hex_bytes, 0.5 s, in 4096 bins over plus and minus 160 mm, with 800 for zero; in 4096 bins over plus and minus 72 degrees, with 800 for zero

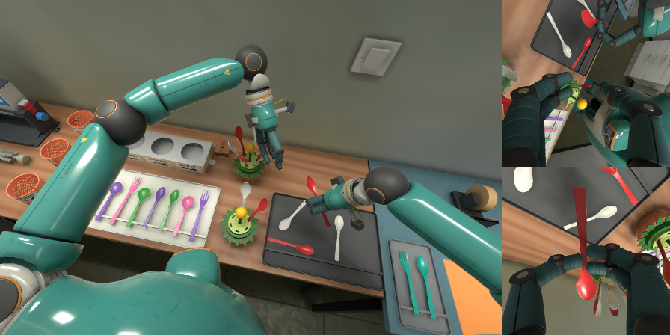R 215 575 263, -22 94 28, -88 -7 -47, 2, tips 0 -12 129, 12 7 131, -12 7 130. L 81 470 331, 29 80 -52, 24 -59 -77, 36, tips 0 27 145, 12 -26 147, -12 -26 147. Base. Camera 1588, 4 84 54, 100 -5 0

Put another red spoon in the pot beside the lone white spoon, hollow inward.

6678DA66079C7516D7FFF8008008008007F07FB800800800A0E8907736CC902669B6C800800800800800800800800800800800800
